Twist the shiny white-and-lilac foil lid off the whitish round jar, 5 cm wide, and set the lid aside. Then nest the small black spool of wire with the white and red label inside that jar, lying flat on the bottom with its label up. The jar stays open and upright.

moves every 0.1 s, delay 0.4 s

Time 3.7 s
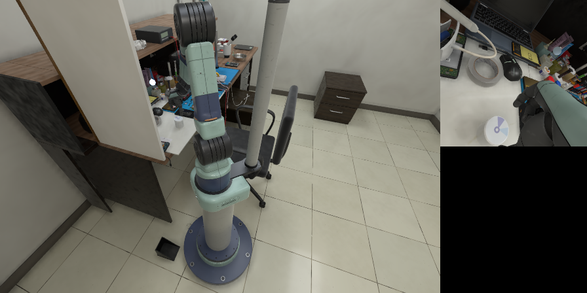C543 R442648481500600500427500568044t515506624i515587625m506544575r490540566l479539559e485529401

R501517501
R502523501
R502525500499500500500
R501522500
R501518500e504506518
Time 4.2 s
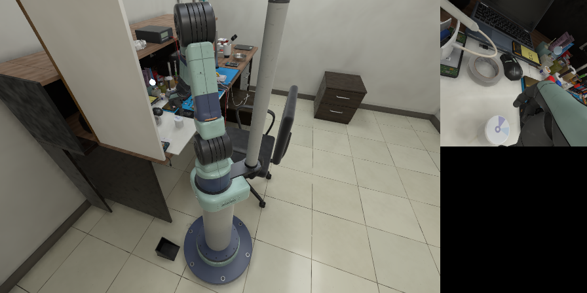C543 R442649481500600500427500568044t515506624i515587625m506544575r490540566l479539559e485529402

R500511500
hold
R500502500
hold
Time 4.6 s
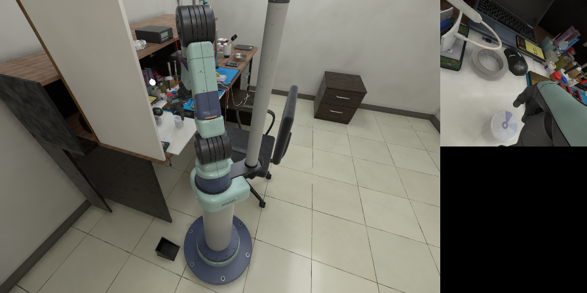C543 R442657482500600500427500568044t515506624i515587625m506544575r490540566l479539559e485531408

hold
hold
Rt500512500i500488500
hold
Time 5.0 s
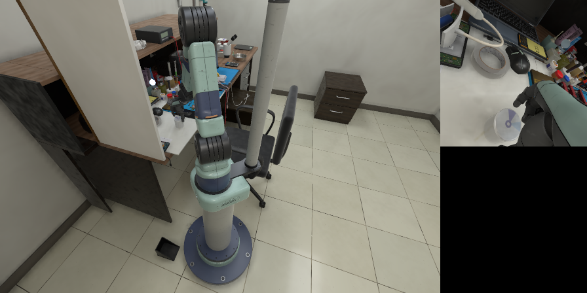C543 R442659482500600500427500568044t515506624i515587625m506544575r490540566l479539559e486532411

Rt500511500i500489500
Rt501502500i501497500
Rt501508499i501491499m500500498r500500498l500500499
Rt501505499i501494499m500500497r500500497l500500498
Rt500507499i500492499m500500497
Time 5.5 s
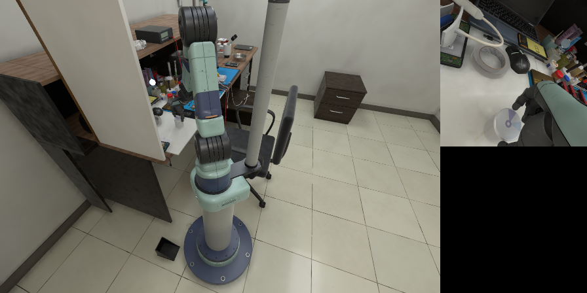C543 R442659482500600500427500568032t514514625i515579626m506544575r490540566l479539559e486532411

Rt500507499
Rr500501499
Rm500500499
hold
hold
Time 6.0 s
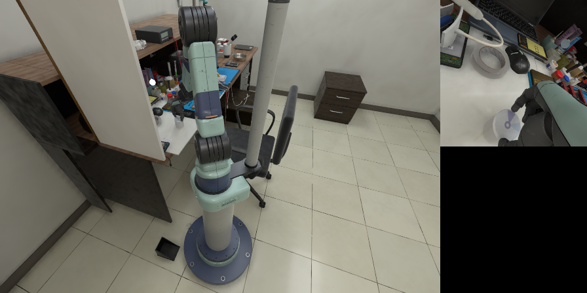C543 R442659482500600500427500568029t515516624i515576625m506544572r490540564l478539557e486532411

R500502500
R500503500
R500505500
hold
R500505499500497500500
R500505499500492500500
R500504499500484500500
R500504500500477500500
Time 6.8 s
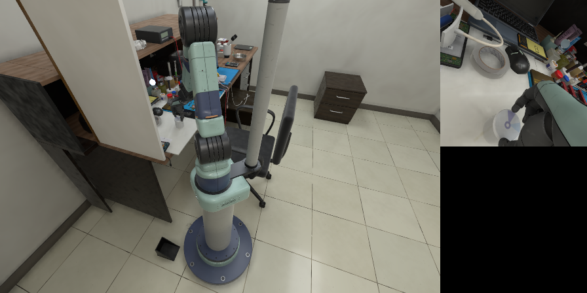C543 R442659482500600500427500568029t515516624i515576625m506544570r490541563l478539557e486532411

R500504501500468500500t500510499i501490499r500500499l501501499
R500504501500457500500t500511499i502489499m500500499
R500504500500448500500t500512498i502487498
R501504499500442500500t500514498i502486498m500500499r500500499l500500499
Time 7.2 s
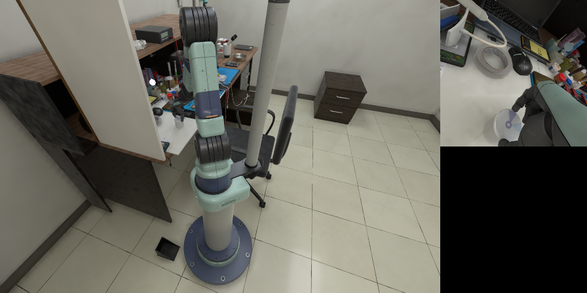C543 R442660481500600500422500563030t515515624i515577625m506544570r490541563l478539557e486532413

R501505499499441500500
R501505499499440500500t501516498i502485498m500500499r500500499l500500499
R501505500499440499500t501517497i502484497m500500498r500500499
R501505500499440499500t502519497i502482497l500500499
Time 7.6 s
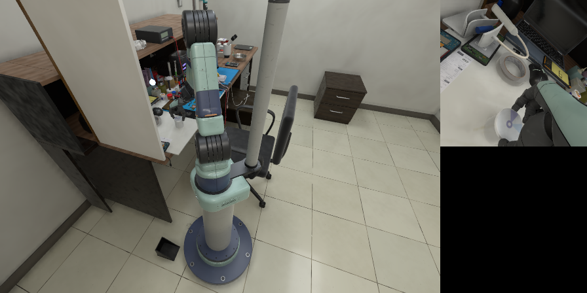C543 R442660482500600501403500525030t515515624i515577625m506544570r490541562l479540556e487536420

R501505500499440499500
R501506500499440500500t502521497i502480496r500501499
R501506500499440500500
R501505500499440500500t502523496i502478495m500500499r500501498l501501499
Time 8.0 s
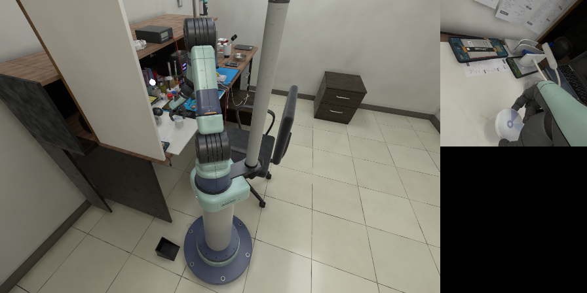C543 R442661482500600501408500460030t514516624i515576625m506544569r490541561l478540555e485542431

R501505500500439499500
R501504500500439499500t502525495i503476495m500500498l500501499
R499504500500445499500t502526494i503475494l500500499
R500504501499454499500
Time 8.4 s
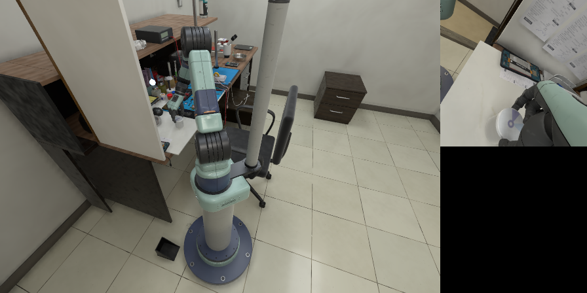C543 R442661482500600500453500412029t514516624i515576625m506544568r490542560l478540555e480550440

R499504501500467499500t502527493i503473493r500500499
R500504501500481500500t502528493i504472492m500501499
hold
R500504500500497500500t501530492i505470491r499501499l500501499
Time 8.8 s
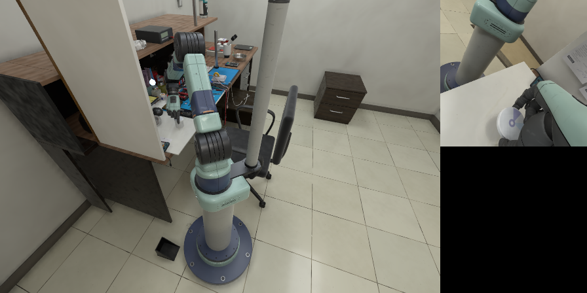C543 R442662481500600500518500402028t515517624i515575625m506544566r490542559l478541553e473555442

hold
Rt501532491i505468490m500500499r500501499
R500500500500500500500t501533491i504467490r500500499l500500499
hold
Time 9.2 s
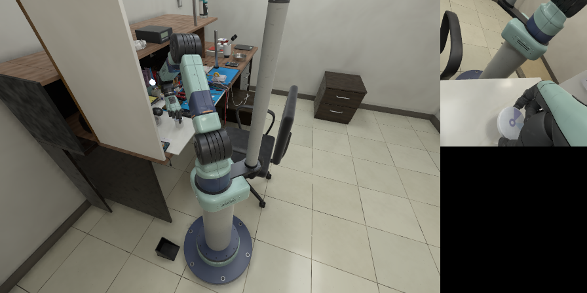C543 R442662482500600500544500410028t516518624i514575625m506545565r490542558l478541553e470555442

hold
Rt504534490m500500499
R500500500
hold
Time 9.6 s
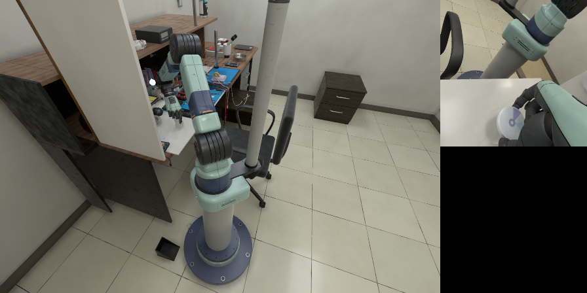C543 R442662481500600500545500411028t515518624i516575625m506545564r490543557l478542552e470555442

hold
hold
Rt504532491i505469490r500501499
Rt501516497i502484497
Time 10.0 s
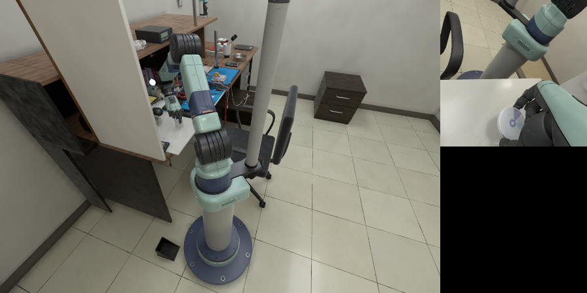C543 R442662481500600500545500411028t514518624i514575625m506545563r490543556l478542551e470555442

Rt500499500i499500500r500499500
Rt500498500i499502500r500499501
Rt500496500i500504500
Rt501491500i501509500m500499503r500499502l501499502
Rt501492500m500500506r500499504l500499503
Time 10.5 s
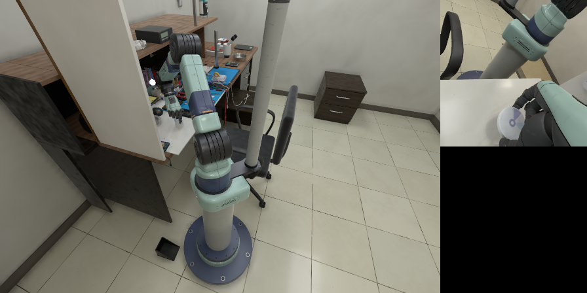C543 R442662481500600500545500411028t514517624i515576625m506545563r490543556l478542551e470555442

Rt501496500i500504500m500500506l501497504
Rt501500500m500500506r500499506l501499505
Ri500499500m500499505r500499505
Rt500501500m500499504r500499504l500501503
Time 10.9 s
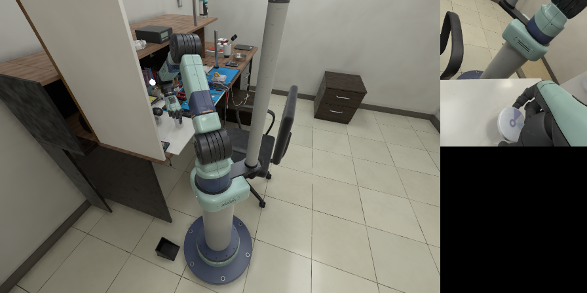C543 R442662481500600500545500411036t514512624i515581625m506545563r490542557l478541552e470555442

Rt500501500m500500503r500500502l500500502
hold
Rr500500501
hold
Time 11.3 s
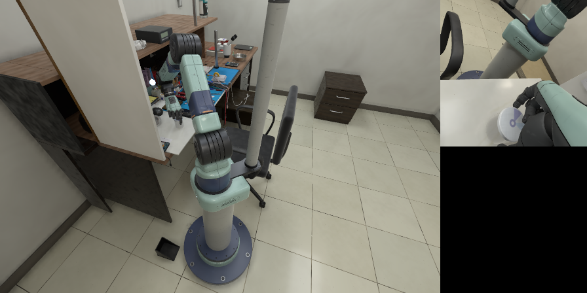C543 R442662481500600500545500411041t515508624i515585625m506544572r490540564l479539558e470555442

R500499500500501500500
R500493500500506500500
R500488500501512500500e513496500
R500489500501520500500e519496503
R500493500500527500500
R500498500500538500500
R500500500500548500500
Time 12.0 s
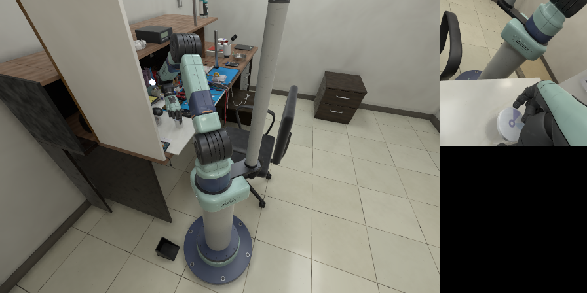C543 R442661481500600500542500409040t515509624i515585625m506544574r490540566l479539559e471555442

R500500500500556500500
R500500500500559501500
R501499500500560501500
R501500500500559501500
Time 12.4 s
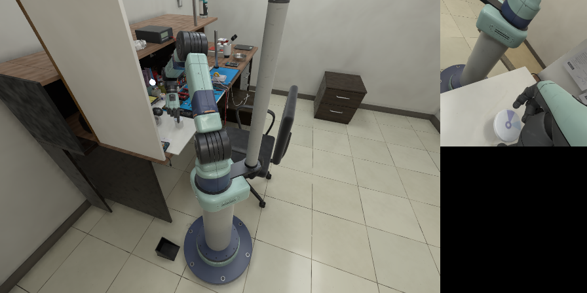C543 R442659481500600500511500401040t515509624i515585625m506544574r490540566l479539559e476554443

R501499501500559501500
R500500501500559501500
R500499501501559500500
R501500500501559500500
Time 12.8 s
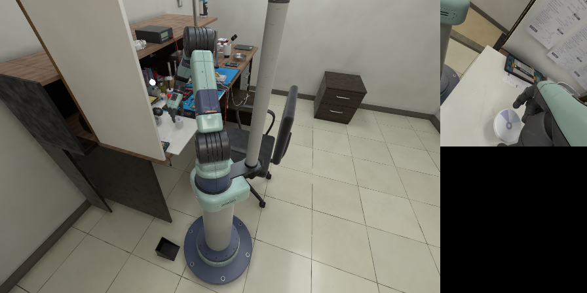C543 R442659481501600500455500411040t515509624i515585625m506544574r490540566l479539559e483550440

R501500500501559500500
R501500500500560501500
R501500500500559500500
R501500499500557500500
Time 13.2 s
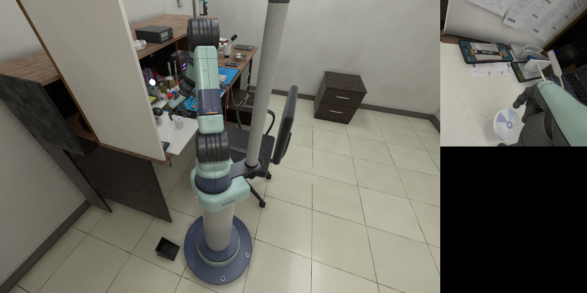C543 R442659482500600500406500466040t515509624i515585625m506544574r490540566l479539559e488542431

R501500499501549500500
R501500499501538500500
R500500499501523500500
hold
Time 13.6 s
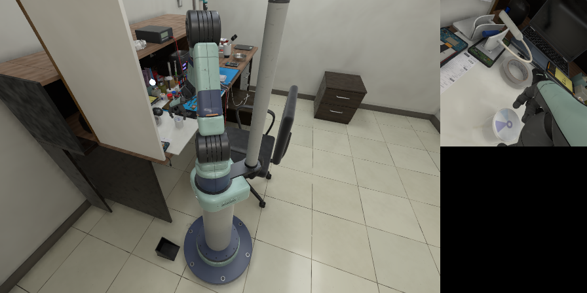C543 R442659482500600499405500532040t515509624i515585625m506544574r490540566l479539559e489535420

hold
hold
hold
R499501500t500505500i500495500
